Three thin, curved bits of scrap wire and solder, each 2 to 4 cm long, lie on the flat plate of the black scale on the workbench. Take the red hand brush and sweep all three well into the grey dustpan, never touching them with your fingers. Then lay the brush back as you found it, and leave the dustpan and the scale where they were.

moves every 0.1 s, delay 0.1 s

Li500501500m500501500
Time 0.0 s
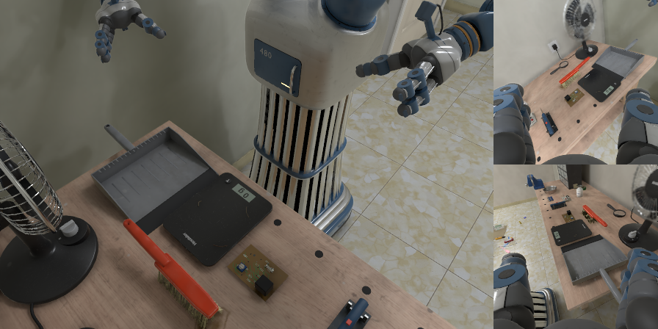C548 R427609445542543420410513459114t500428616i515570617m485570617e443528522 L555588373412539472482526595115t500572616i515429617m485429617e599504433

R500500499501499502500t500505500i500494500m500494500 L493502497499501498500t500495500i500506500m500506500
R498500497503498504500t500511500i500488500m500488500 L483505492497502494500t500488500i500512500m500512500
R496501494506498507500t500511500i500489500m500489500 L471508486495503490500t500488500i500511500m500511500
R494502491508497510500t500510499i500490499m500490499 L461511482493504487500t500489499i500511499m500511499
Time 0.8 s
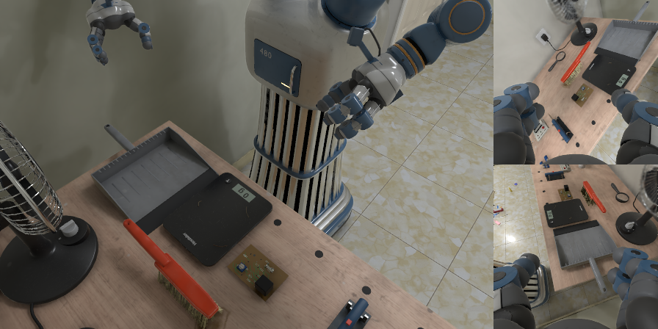C548 R423610439536566433412500453081t500447616i515551617m485551617e447524515 L531595362423559474501542591080t500553616i515450617m485450617e592506427

R493502488511495514500t500511500i500488500m500488500 L455513479492505485500t500497500i500503500m500503500
R493502488511495514500t500511500i500490500m500490500 L455512479492505485500t500499500i500502500m500502500
R493502488512495515500t500503500i500497500m500497500 L455512480492505485500t500499500i500501500m500501500
R493502489512495515500t500502500i500498500m500498500 L455513480492505485500t500495500i500504500m500504500
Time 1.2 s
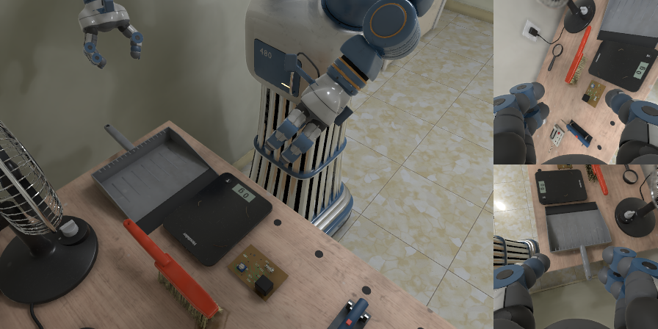C548 R420611434524582449417490445057t500459616i515539618m485539618e453522505 L511601352436572472519550585070t500547616i515455617m485455617e579511418

R493502488511495514500t500502500i500498500m500498500 L455513479492505484500t500497500i500503500m500503500
R493503488511496514500t500506499i500495499m500495499 L455513479492505484500
R493503488512496514500t500503500i500497500m500497500 L454513480492505485500t500494499i500506499m500506499
R494502489512495514500t500504499i500497499m500497499 L455513479492505485500t500498500i500502500m500502500
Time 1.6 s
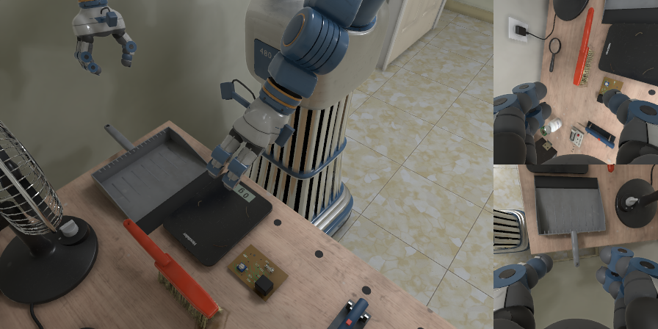C548 R417613429508593465424483437052t500462616i515536617m485536617e461522494 L491607343452581468538552576064t500544616i515457617m485457617e553518415

R495502489511495513500t500499500i500500501m500500501 L457513479492505485500t500494499i500505500m500505500
R495502491509496511500t500499500i500501500m500501500 L457513480492504485500t500501500i500499500m500499500
R496501493507497509500t500499500i500501500m500501500 L463511484493504487500i500499500m500499500
R497500495505498507500 L472508488495503490500
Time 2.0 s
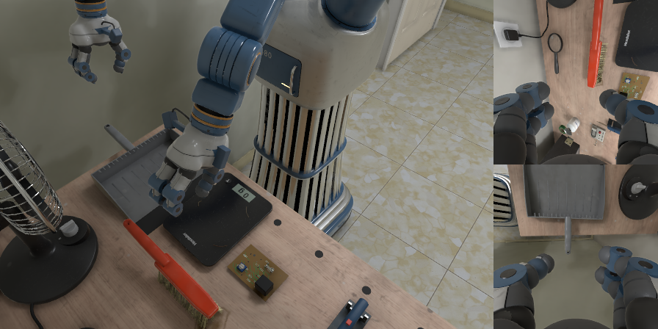C548 R414613424492598480432480430050t500463616i515536618m485536618e468525483 L471612334468587462555550567057t500540616i515461617m485461617e527535417

R499500497503499504500 L485505493497501494500
R501500499501499502500
L501500500499500500500
hold
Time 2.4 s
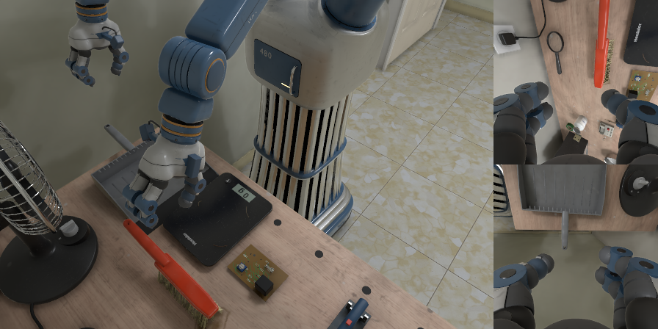C548 R414614423487598483434479427051t500463616i515536617m485536617e471527480 L466614331474587459560548564060t500542616i515459617m485459617e520548417

hold
hold
hold
R500503500e502505498 L501503500e499504501
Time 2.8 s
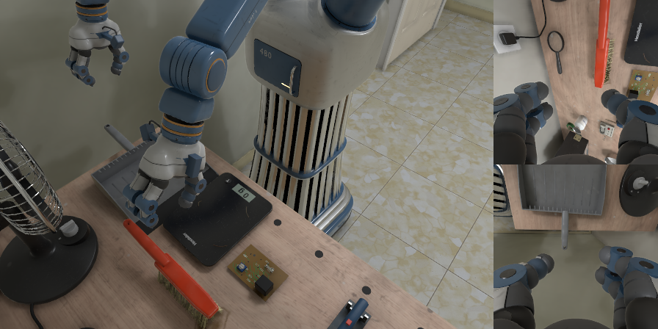C548 R414614423487598483434479428051t500463616i515536617m485536617e471527480 L466614331474587459560548564060t500542616i515459617m485459617e520547417

R500508501e502510498 L500508500e499510501
R501515500e501516499 L500515501e499516500
R500520500e500520500 L500520500e500520500
R500525500e499523499 L500525500e500523500
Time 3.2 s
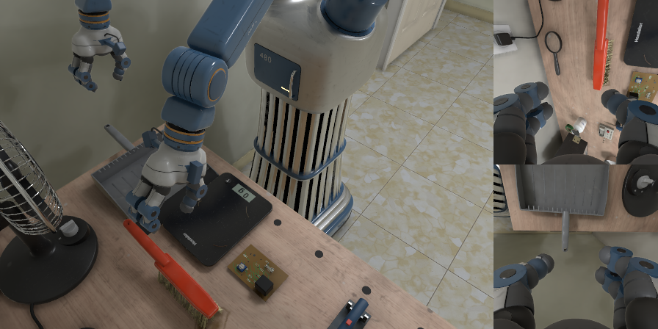C548 R414619423487598483434479428051t500463616i515536617m485536617e471531479 L466619331474587459560548564060t500542616i515459617m485459617e519551417

R500524501e499522499 L501524500e500522500
R501521501e500520500 L501521501e500520500
R501519501e500520500 L500519501e500519500
R501519500e500520500 L500519501e500520500
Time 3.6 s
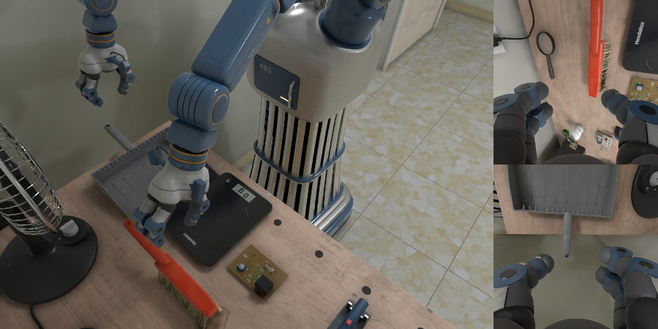C548 R414629423487598483434479428051t500463616i515536617m485536617e471540479 L466630331474587459560548564060t500542616i515459617m485459617e519561417

R500519500e500521500 L500520500e500520500
R500520500e500520500 L500520500e500520500
R500518501e500519500 L501518500e500519500
R501518501e500519500 L501518501e500519501
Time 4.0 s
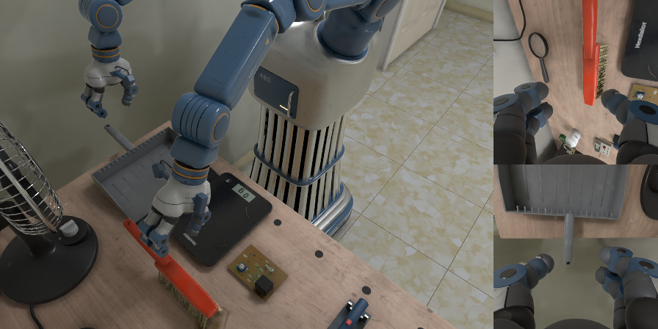C548 R414638422487598483434479428051t500463616i515536617m485536617e471549479 L465639331474587459560548564060t500542616i515459617m485459617e519570417

R501519500e500520500 L500519501e500520500
R501519500e500520500 L500519500e500520500
R500520501e500520500 L501519500e500520500
R500520501e500521500 L500520501e500520500
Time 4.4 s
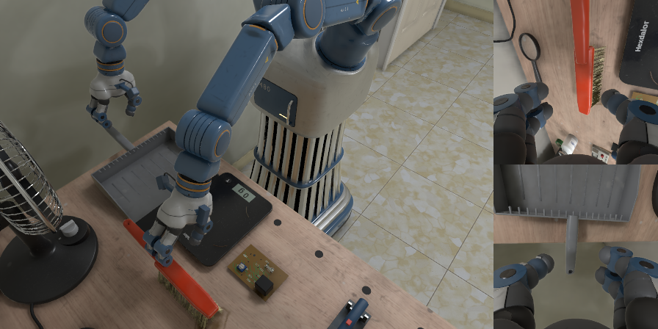C548 R414647423487598483434479428051t500463616i515536617m485536617e471558479 L466647331474587458560548564060t500542616i515459617m485459617e519579417

R500519500e500520500 L500519501e500520500
R500515500e501518501 L501515500e500518501
R501509500e501513501 L500509500e501513501
Le501506500
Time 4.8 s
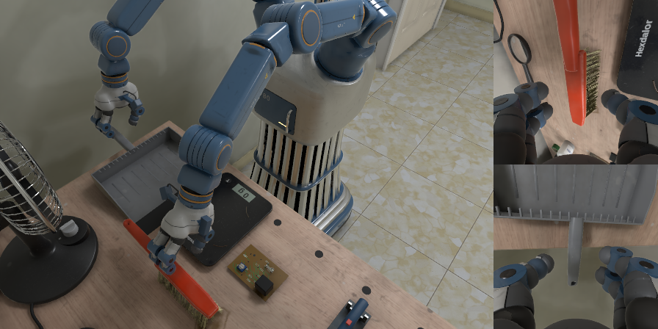C548 R414655423487598483434479428051t500463616i515536617m485536617e471567479 L466655331474587459560548564060t500542616i515459617m485459617e519587417

hold
R500500501
hold
hold
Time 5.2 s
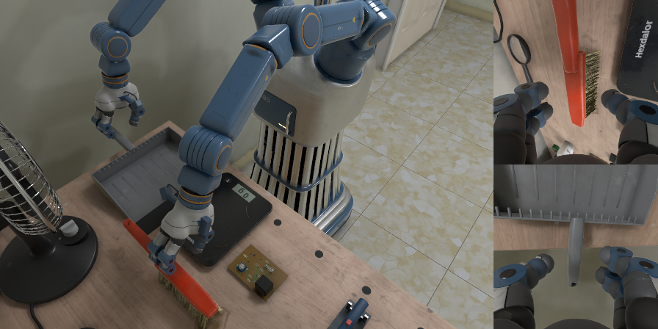C548 R414655423487598483434479428051t500463616i515536617m485536617e471568480 L465655331474587459560548564060t500542616i515459617m485459617e520589417

L498510496t500497500i500503500m500503500
L496519491t500495500i500505500m500505500
L495523489
L494520490t500495500i500505500m500505500
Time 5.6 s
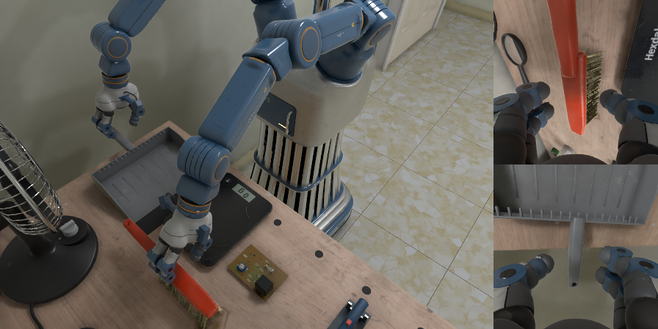C548 R414655423487598483434479428051t500463616i515536617m485536617e471568480 L464661328474587459560548564055t500539616i515462617m485462617e519595415

L496514494t500495500i500505500m500505500
L498508497t500495500i500505500m500505500
L499503499t500495500i500505500m500505500
Lt500495500i500505500m500505500
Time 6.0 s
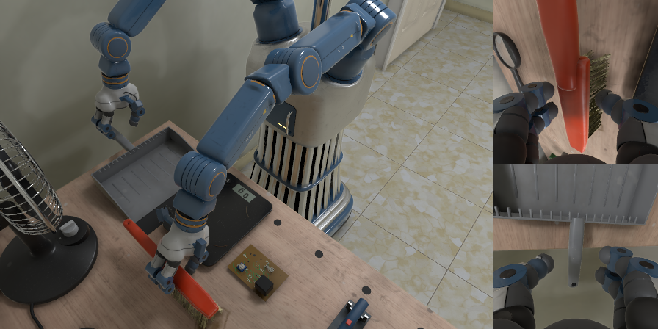C548 R414655423487598483434479428051t500463616i515536617m485536617e471568480 L463666326474587459560548564045t500534616i515467617m485467617e521608411

L500500500t500495500i500505500m500505500
Lt500495500i500505500m500499500
Lt500495500i500505500m500498500
Lt500495500i500505500
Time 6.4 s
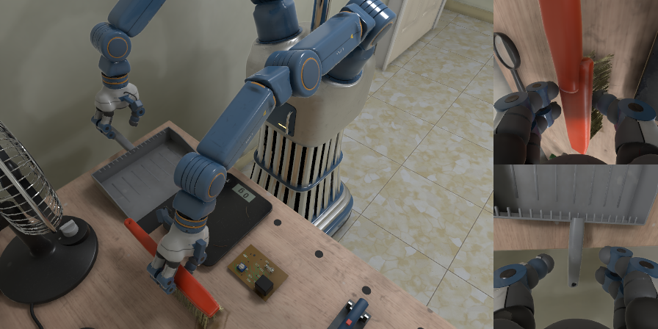C548 R414655423487598483434479428051t500463616i515536617m485536617e471568480 L462666326474587459560548564035t500529616i515472617m485470617e521609411

R500505500t500505500i500495500m500495500 Lt500499500i500501500m500501500
R499514498 Lt500497498i500503498m500504499
R498521497 Lt500494497i500506497m500508498
R498522497t500505500i500495500m500495500 Lt500491496i500508497m500509498
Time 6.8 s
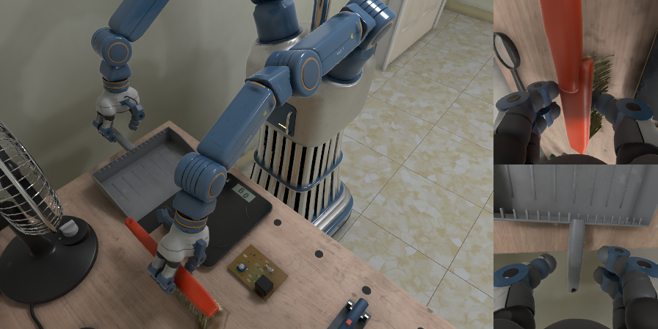C548 R413659422487598483434479428044t500466616i515533617m485533617e471570479 L462666326474587459560548564033t500527616i515473617m485470617e521609411

R498518497t500505500i500495500m500495500 Lm500507498
R499512498i500495500m500495500 Li500508498
R499508500t500505500i500495500m500495500 Lt500492497m500507498
R500504500t500505500i500495500m500495500
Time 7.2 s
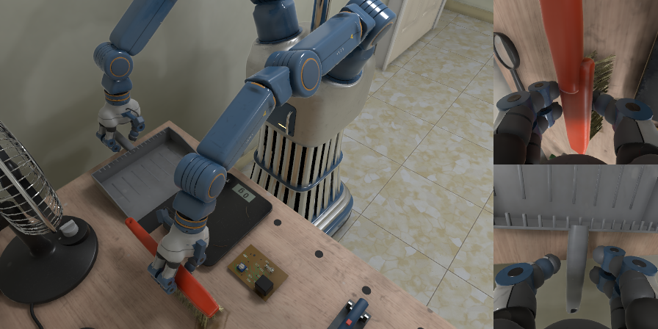C548 R412666421487598483434479427034t500471616i515528617m485528617e469575477 L462667326474587459560548564030t500526615i516474617m485472617e521609411

R500501500t500505500i500495500m500495500 Li499508497
Rt500505500i500495500m500495500
Rt500505500i500495500m500495500
Rt500505500i500495500m500495500
